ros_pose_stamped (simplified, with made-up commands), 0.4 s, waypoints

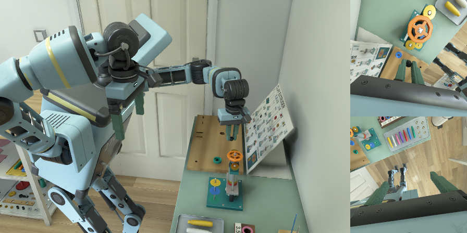R 328 -281 509, 0 0 -100, 0 -100 0, 110. L 547 115 234, -1 1 -100, -91 -42 0, 15. Base. Camera 633 -846 904, -27 81 -52, 95 30 -2
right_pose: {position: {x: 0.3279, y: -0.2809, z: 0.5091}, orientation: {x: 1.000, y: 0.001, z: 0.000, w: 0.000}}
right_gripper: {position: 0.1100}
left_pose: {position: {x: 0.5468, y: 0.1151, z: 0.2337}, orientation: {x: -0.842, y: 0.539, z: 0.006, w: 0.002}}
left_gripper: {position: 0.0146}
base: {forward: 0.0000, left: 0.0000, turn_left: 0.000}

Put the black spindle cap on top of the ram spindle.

right_pose: {position: {x: 0.3277, y: -0.2813, z: 0.5089}, orientation: {x: 1.000, y: 0.001, z: 0.000, w: 0.000}}
left_pose: {position: {x: 0.5719, y: 0.0439, z: 0.2390}, orientation: {x: -0.886, y: 0.464, z: 0.002, w: 0.000}}
left_gripper: {position: 0.0000}
base: {forward: 0.0000, left: 0.0001, turn_left: 0.000}
